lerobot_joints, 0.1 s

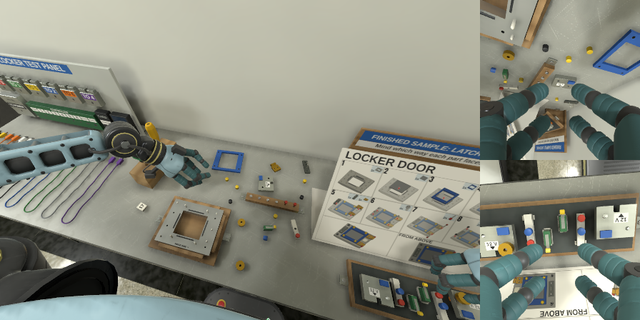R joints 40 111 -56 132 95 -74 -61, 283 -400 147, -9 0 -100, 7 100 -1, 32, tips 18 -24 131, 19 25 131, -19 24 131, -19 -24 131. L joints 68 89 -83 129 -80 42 58, 409 210 161, 29 -57 -77, 89 46 0, 21, tips 19 18 131, 19 -19 131, -19 -18 131, -19 18 131. Torso joints 768. Base. Camera 125 19 613, 61 16 -77, 25 -97 0
{"right_j1.pos": 39.8, "right_j2.pos": 110.6, "right_j3.pos": -55.9, "right_j4.pos": 132.3, "right_j5.pos": 94.9, "right_j6.pos": -73.6, "right_j7.pos": -60.6, "right_grip.pos": 29, "right_thumb_x.pos": 18.4, "right_thumb_y.pos": -23.9, "right_thumb_z.pos": 130.8, "right_index_x.pos": 18.6, "right_index_y.pos": 24.5, "right_index_z.pos": 130.8, "right_middle_x.pos": -18.6, "right_middle_y.pos": 23.5, "right_middle_z.pos": 131.0, "right_ring_x.pos": -18.6, "right_ring_y.pos": -23.6, "right_ring_z.pos": 130.9, "left_j1.pos": 67.8, "left_j2.pos": 89.0, "left_j3.pos": -83.3, "left_j4.pos": 129.3, "left_j5.pos": -80.1, "left_j6.pos": 42.3, "left_j7.pos": 58.2, "left_grip.pos": 18, "left_thumb_x.pos": 18.5, "left_thumb_y.pos": 18.2, "left_thumb_z.pos": 131.0, "left_index_x.pos": 18.6, "left_index_y.pos": -18.5, "left_index_z.pos": 131.4, "left_middle_x.pos": -18.6, "left_middle_y.pos": -17.6, "left_middle_z.pos": 131.2, "left_ring_x.pos": -18.6, "left_ring_y.pos": 17.6, "left_ring_z.pos": 131.2, "t1.pos": 768.0, "forward.pos": 0.0, "left.pos": 0.0, "turn_left.pos": 0.0}

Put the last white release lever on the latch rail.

{"right_j1.pos": 38.0, "right_j2.pos": 87.2, "right_j3.pos": -46.1, "right_j4.pos": 133.3, "right_j5.pos": 92.2, "right_j6.pos": -96.6, "right_j7.pos": -49.3, "right_grip.pos": 29, "right_thumb_x.pos": 18.4, "right_thumb_y.pos": -23.7, "right_thumb_z.pos": 130.8, "right_index_x.pos": 18.6, "right_index_y.pos": 24.4, "right_index_z.pos": 130.8, "right_middle_x.pos": -18.6, "right_middle_y.pos": 23.7, "right_middle_z.pos": 131.0, "right_ring_x.pos": -18.6, "right_ring_y.pos": -23.8, "right_ring_z.pos": 130.9, "left_j1.pos": 67.8, "left_j2.pos": 89.0, "left_j3.pos": -83.3, "left_j4.pos": 129.3, "left_j5.pos": -80.0, "left_j6.pos": 42.3, "left_j7.pos": 58.1, "left_grip.pos": 19, "left_thumb_x.pos": 18.5, "left_thumb_y.pos": 18.3, "left_thumb_z.pos": 130.9, "left_index_x.pos": 18.6, "left_index_y.pos": -18.5, "left_index_z.pos": 131.1, "left_middle_x.pos": -18.6, "left_middle_y.pos": -17.9, "left_middle_z.pos": 131.3, "left_ring_x.pos": -18.6, "left_ring_y.pos": 17.9, "left_ring_z.pos": 131.3, "t1.pos": 767.9, "forward.pos": 0.0, "left.pos": 0.0, "turn_left.pos": 0.0}
